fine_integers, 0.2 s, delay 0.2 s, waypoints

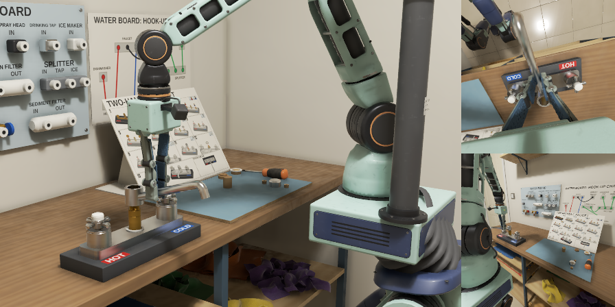R 355 335 147, 1 -1 -100, -4 100 -1, 16. Base. Camera -403 1182 467, 55 -81 -21, -82 -57 1
35549,33491,14684,-551,31334,-219,1552,0,0,0

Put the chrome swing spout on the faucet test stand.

35568,33510,13728,-477,31381,-172,0,61,51,2
